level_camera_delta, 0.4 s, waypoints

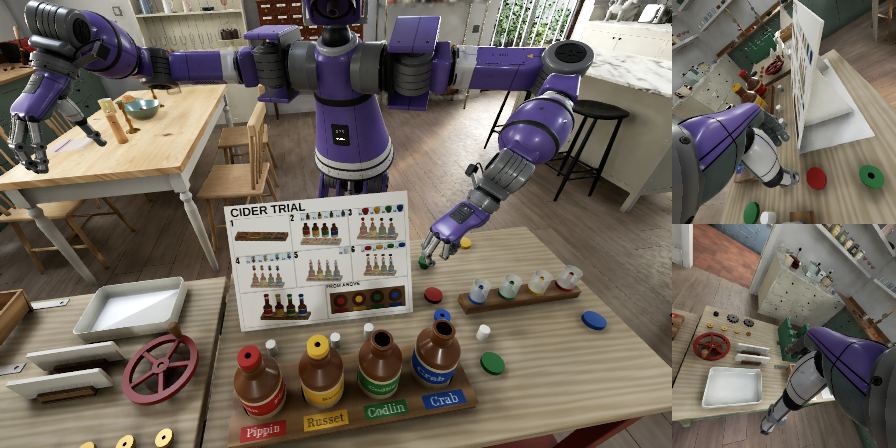R -518 233 537, 0 100 0, -36 0 -93, 96, tips 15 -12 123, 21 106 124, 4 106 125, -13 107 122. L 224 490 494, 0 100 0, 91 0 41, 47, tips 15 -16 124, 24 -78 125, 6 -78 125, -10 -40 66. Base. Camera 643, -2 62 78, 100 4 0

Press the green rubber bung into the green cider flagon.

R500500500500500500500t500500500 L517544588500508500501t500500500i500499500m500500500r500500500 B500500500
